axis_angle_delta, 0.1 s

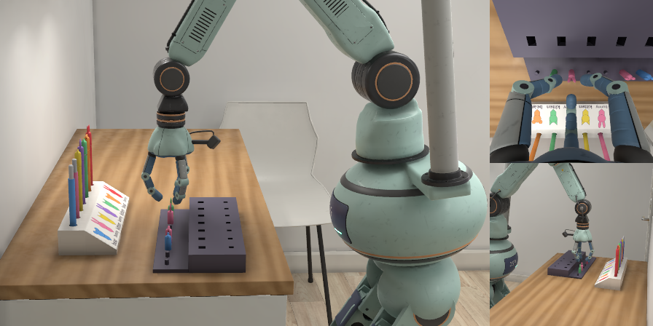R 427 27 73, 1 0 -100, 52 86 1, 34, tips 0 -25 147, 21 12 147, -22 12 147. Base. Camera 414 1594 558, -9 -96 -26, -100 9 2

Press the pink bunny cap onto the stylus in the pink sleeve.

position: 0.0 0.0 0.0; gripper: 3.4; thumb: 0.0 0.0 0.0; index: 0.0 0.0 0.0; middle: 0.0 0.0 0.0
